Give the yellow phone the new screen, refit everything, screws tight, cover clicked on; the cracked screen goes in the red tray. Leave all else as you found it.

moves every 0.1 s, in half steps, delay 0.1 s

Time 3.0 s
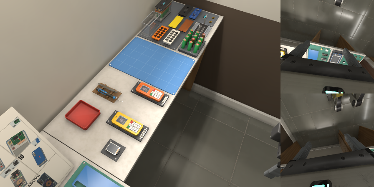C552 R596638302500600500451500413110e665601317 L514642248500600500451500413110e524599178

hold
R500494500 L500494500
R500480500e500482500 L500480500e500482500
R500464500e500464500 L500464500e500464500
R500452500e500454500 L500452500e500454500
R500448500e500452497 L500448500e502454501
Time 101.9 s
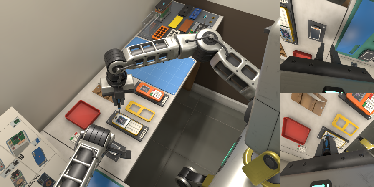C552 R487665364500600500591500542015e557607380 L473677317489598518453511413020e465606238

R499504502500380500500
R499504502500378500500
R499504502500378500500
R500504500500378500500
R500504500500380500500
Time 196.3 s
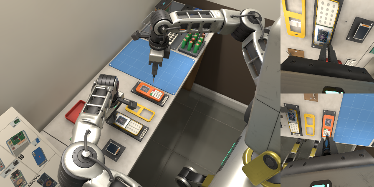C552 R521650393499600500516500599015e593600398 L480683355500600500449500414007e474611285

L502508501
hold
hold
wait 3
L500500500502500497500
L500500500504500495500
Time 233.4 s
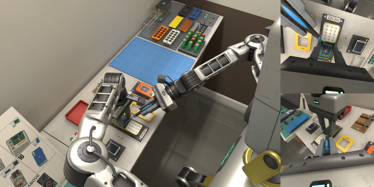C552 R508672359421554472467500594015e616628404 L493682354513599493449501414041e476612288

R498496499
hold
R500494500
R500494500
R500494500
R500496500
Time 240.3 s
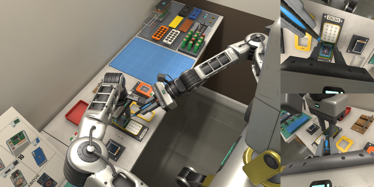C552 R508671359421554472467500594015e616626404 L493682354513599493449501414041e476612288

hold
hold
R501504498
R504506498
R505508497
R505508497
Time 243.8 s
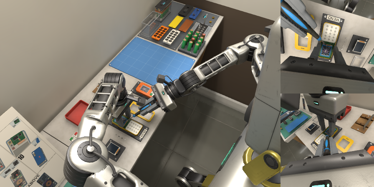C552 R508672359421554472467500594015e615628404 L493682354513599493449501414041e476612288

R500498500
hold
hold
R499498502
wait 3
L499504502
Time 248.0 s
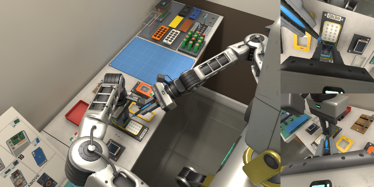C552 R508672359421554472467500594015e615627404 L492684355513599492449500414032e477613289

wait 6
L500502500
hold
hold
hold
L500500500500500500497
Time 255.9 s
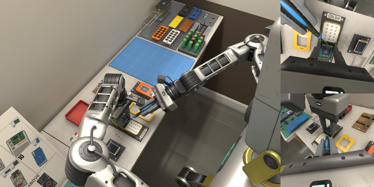C552 R508673359421555472466501594015e616628404 L492683354513599492449500414041e477613289

hold
L500500500500500500500
hold
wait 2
L500500500500500500497
hold
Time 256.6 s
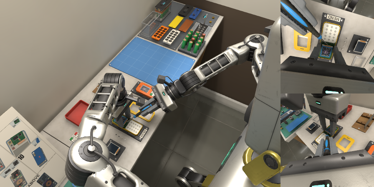C552 R508673359421555472467501594015e616628404 L492683355514599492449500414038e477613289

L500500500500500500497
hold
L499500502500500500497
hold
hold
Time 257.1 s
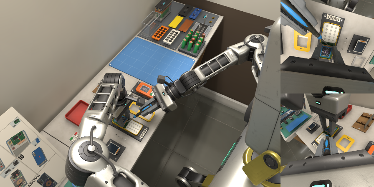C552 R508673359421555472467501594015e616628404 L492683354514599491449500414035e477613289

hold
R501500498
R505498497
R510498498 L500496500
R514494501 L500492500
R519490505 L498484499
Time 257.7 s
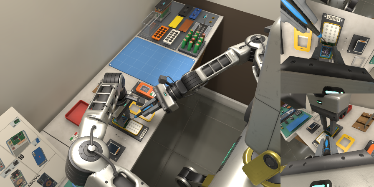C552 R510672359421555472467501594015e618628404 L492682355514599492449500414035e477613289

R521486506 L500480500
R513490503 L500486500
hold
hold
hold
R512466507500504487500 L480488489502500504500
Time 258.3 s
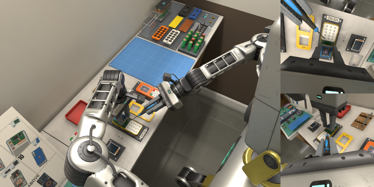C552 R513670359421555472467501594015e621626404 L492680354514599492449500414035e477612289

R523434519499510469500 L455476479505500509500
R526430538500516449500e485422496 L428480465510500513500
R522444559500522436500e460422496 L416498458510500516500e470484438
R517458572502526430500 L423520462509500515500e476492447
R512468578505528430500 L444536473507500511500
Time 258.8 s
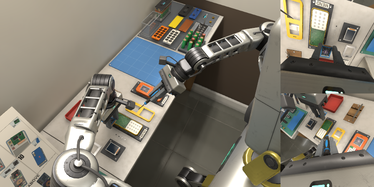C552 R518656369445581481482511598015e615609403 L476677347503600498449500414035e470608276

R508476580509532431500 L470550486
R506480579514532434500 L490554497
R508486573515528446500 L500540500
R510492564511520460500 L500522500
R509496540506512479500 L500508500
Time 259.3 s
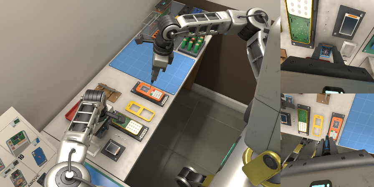C552 R520651389494600498513503599015e595598398 L471688344500600500449501414035e469613275

R503500515503504493500 L502502501500500500505
hold
hold
hold
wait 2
L496496502
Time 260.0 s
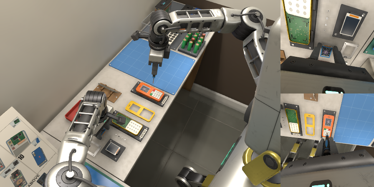C552 R521650392500600500516500599015e593598398 L471689344500600500449500414040e469613275

L492490504
L491490505
L495496503
L496500502
hold
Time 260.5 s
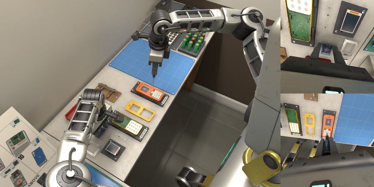C552 R521650392500600500516500599015e593598398 L470687345500600500449501414040e469613276

hold
L501500498500500500489
hold
hold
hold
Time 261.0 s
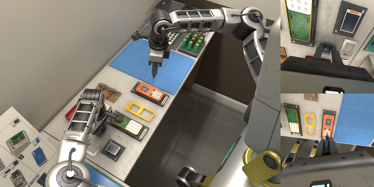C552 R521650393500600500516500599015e593598398 L470687345500600500449501414029e469613275

hold
L500504500
L500506500
L500506500
L500504500
hold
L504502498
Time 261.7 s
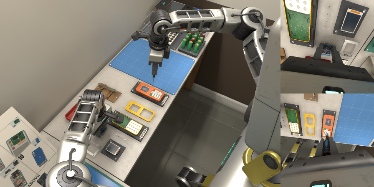C552 R521650392500600500516500599015e593598398 L470688345500600500449501414029e469614276

L505502497
L507502495
L509502495
L511502493
L509502495
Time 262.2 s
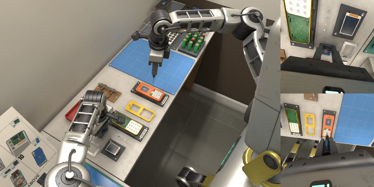C552 R521650392500600500516500599015e593598398 L472688344500600500449500414029e468613275

L509502495
L508502496
L505502497
L504498498
L504494498
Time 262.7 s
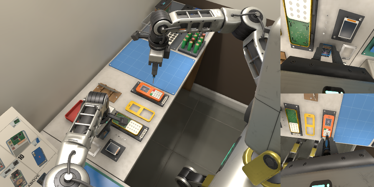C552 R521650392500600500516500599015e593598398 L473688343500600500449500414029e468613274

L504492498
L505494497500500500511
L507498495
L508498496e501490498
L505500497
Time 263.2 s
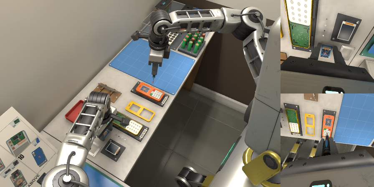C552 R521650392500600500516500599015e593598398 L475687342500600500449500414040e468611273

L503500500
hold
hold
L500504500500498500500
L501508498
L501508498500498500500
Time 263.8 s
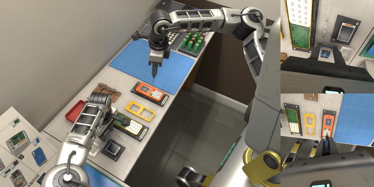C552 R521650392500600500516500599015e593598398 L475688342500600500450500414040e468611273

L500506500
hold
hold
L500500500
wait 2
L500500500500500500497
hold
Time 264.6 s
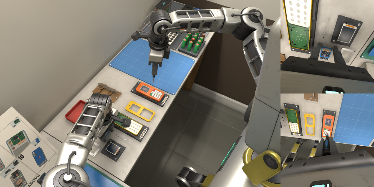C552 R521650393500600500516500599015e593598398 L475689342500600500450500413040e468612273

L500500500500500500497
hold
L500500500500500500497
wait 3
L500486500
L501472498
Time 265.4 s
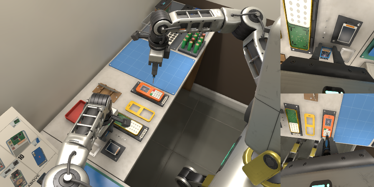C552 R521650393500600500516500599015e593598398 L475688342500600500450500413035e468611273

L506456489
L517450475
L534464448e493466454
L549488426500502500500
L549508426
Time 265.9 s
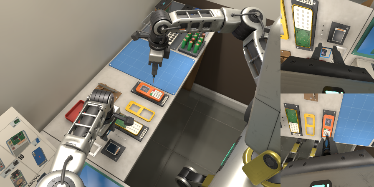C552 R521650393500600500516500599015e593598398 L481679334500600501450501413035e467604263

L538514443
L522512469
hold
hold
hold
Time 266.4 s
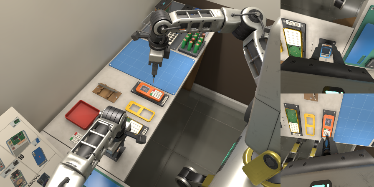C552 R521650393500600500516500599015e593598398 L487681324500600501449501414035e466604258

L500512500
L500522500
L500522500498498499500
L499512502
hold
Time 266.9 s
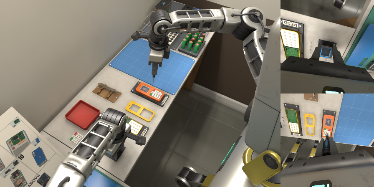C552 R521650392500600500516500599015e593598398 L487685324501600500450500413035e465607259

L500502500502500501505
hold
hold
hold
hold
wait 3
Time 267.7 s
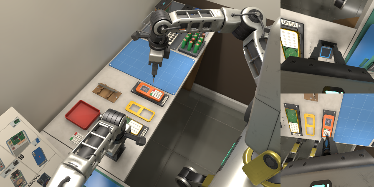C552 R521650392500600500516500599015e593598398 L487685324500600500450500413040e465607259

L495500503
L489500507
L491502505
L495504503
L498504503
L499502502
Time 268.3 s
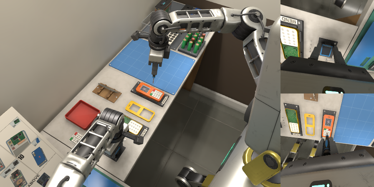C552 R521650392500600500516500599015e593598398 L486686325500600500450500413040e465607260

hold
hold
L500500500499498502497
hold
L500500500500500500497
hold
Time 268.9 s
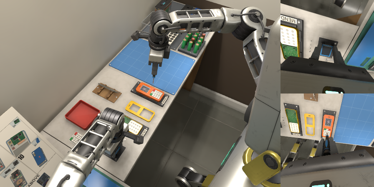C552 R521650393500600500516500599015e593598398 L485686325500600500451500413035e465607260

L500500500500500500497
hold
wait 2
L500486500e502488497
L500472503e504482495
L504458514497500498500e508480509
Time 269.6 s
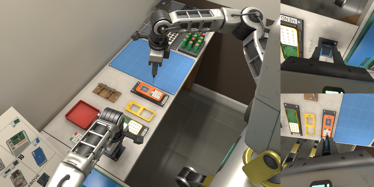C552 R521650393500600500516500599015e593598398 L485683325500600500451500413035e466605260

L509454530495500496500e512482527
L515468561492502494500e518494563
L520488587488502490500e529510598
L523500600486502489500e540522614
L525502597486502489500e547530607
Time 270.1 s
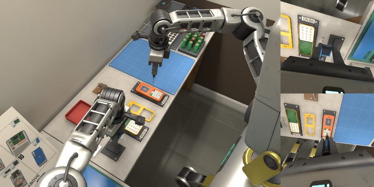C552 R521650393500600500516500599015e593598398 L489676340506600492450496414035e472605279

R501500498 L519518572491502493500e540534581
L512534546495500496500e529532554
L502526520498500499500
L499510507
hold
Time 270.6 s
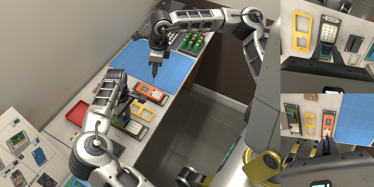C552 R521650392500600500516500599015e593598398 L493681354511598485448493415035e479612292

hold
L500504500
L500510500
L500510500
L499506502
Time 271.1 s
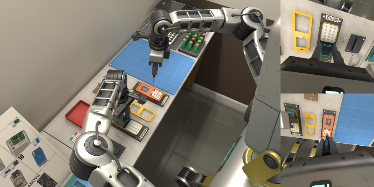C552 R521650392500600500516500599015e593598398 L493683354511598486448493415035e479613292

L500504503
hold
L502500501501500498500
L502500501504498498500
L500502500507498498500
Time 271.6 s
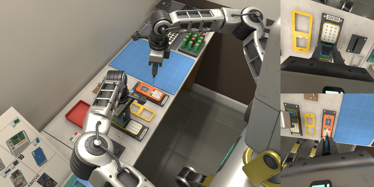C552 R521650392500600500516500599015e593598398 L493683355512598487449495414035e478613292

L500502500507500498500
L499502502507500498500
hold
L497502500
L497502500
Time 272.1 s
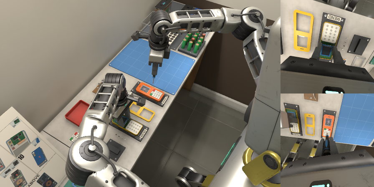C552 R521650392500600500516500599015e593598398 L492684355513599492449499414035e477613289

hold
L499500502500500500505
hold
hold
hold
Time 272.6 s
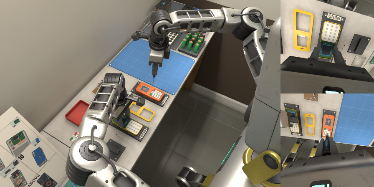C552 R521650392500600500516500599015e593598398 L492684355513599492449499414040e477613290

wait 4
L501486498
L501476498
L500480500
hold
hold
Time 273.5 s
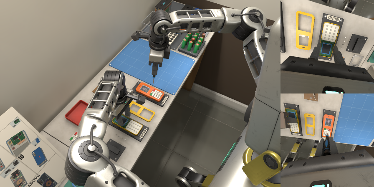C552 R521650392500600500516500599015e593598398 L492680355513599492449499414040e477612289

hold
L495506503505500507474
L489512507510500513500
L487512507510500516500
L487512507510500516500
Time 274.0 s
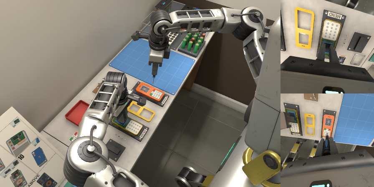C552 R521650392500600500516500599015e593598398 L490682356505600497449500414014e476611288

L491510505507500511500
L496508502
L500508500
hold
L501504498
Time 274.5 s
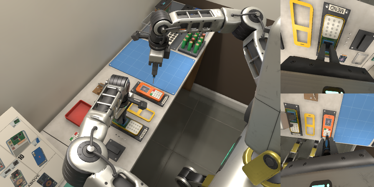C552 R521650392500600500516500599015e593598398 L489684357501600500449500414014e476611288

L502502497
Le503490500
L500502497
L496502499
hold
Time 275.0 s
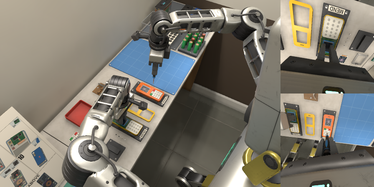C552 R521650392500600500516500599015e593598398 L489684356501600500449500414014e476610288

L496502502
L498502503
L499502504
L501502506
L502502504502500501500
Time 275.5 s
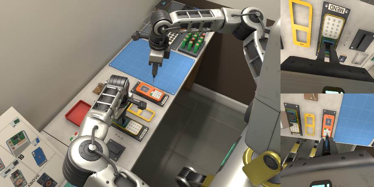C552 R521650392500600500516500599015e593598398 L489684357501600500449500414014e477610288

L503502502
L504502501
L504502498500500500500
hold
L502502497
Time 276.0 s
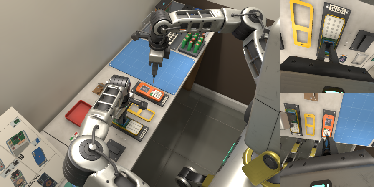C552 R521650392500600500516500599015e593598398 L490684357500600500449500414014e477610288

L500502497
L498500499
L500496500
L503490500500500500526
L508482496
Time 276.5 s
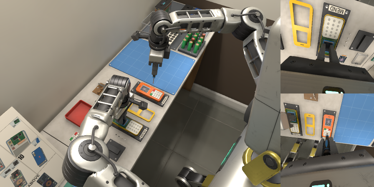C552 R521650392500600500516500599015e593598398 L490684356500600500449500414025e477609288

L512478492
L509484495
hold
hold
hold
L487484487
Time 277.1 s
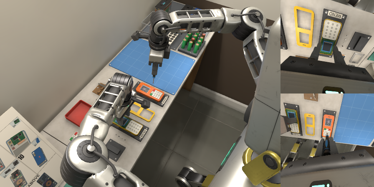C552 R521650392500600500516500599015e593598398 L491680355500600500449500414040e477607287

L472472475500500500514
L451476456
L437492442
L429500435e468498431
L426502436e474496430
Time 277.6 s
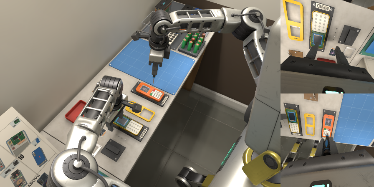C552 R521650392500600500516500599015e593598398 L480676345500600500449500414054e470605273

L426500436e477502433
L430502437e480506435
L446516452e486510453
L467528471e492514475
L484522488e496510489
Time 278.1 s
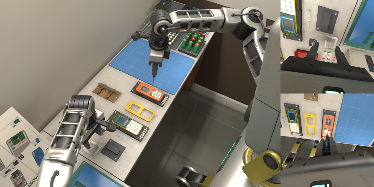C552 R521650392500600500516500599015e593598398 L463679330500600501449501414054e465607259

hold
hold
L500500500
L500504500
L501518498
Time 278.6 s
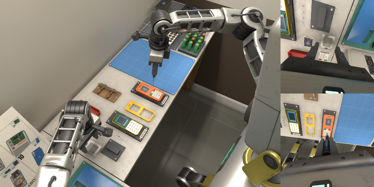C552 R521650392500600500516500599015e593598398 L462681329500600500449500414054e465608259

L501532498
L500536500
L500528500
L500518500
L502510501
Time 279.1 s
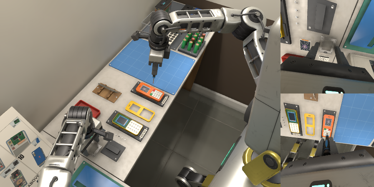C552 R521650392500600500516500599015e593598398 L462688329500600500449500414054e464611260

hold
L500502500
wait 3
L500500500500500500497
hold
hold
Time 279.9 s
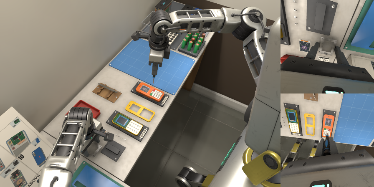C552 R521650392500600500516500599015e593598398 L462689329500600500449500414051e464612260

L500500500500500500497
hold
L500500500500500500497
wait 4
L500492500
L500482500
L500462500
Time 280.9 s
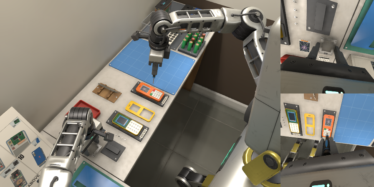C552 R521650392500600500516500599015e593598398 L462688329500600500449500414048e464611260

L503448502e505472497
L514446514e508472509
L531454532e512476527
L548472552e516486551
L563490566e522490566
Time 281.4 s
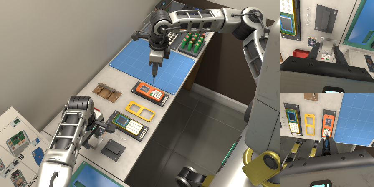C552 R521650392500600500516500599015e593598398 L466676333500600500449500414048e467605264

L567500569
L569502571
L569504568
L564508564
L543526545e527510550
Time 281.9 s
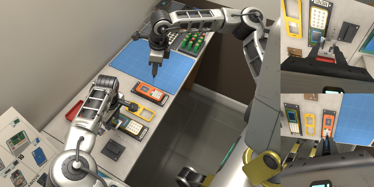C552 R521650392500600500516500599015e593598398 L484676352500600500449500414048e475606284

L522540523
L507530508
hold
hold
hold
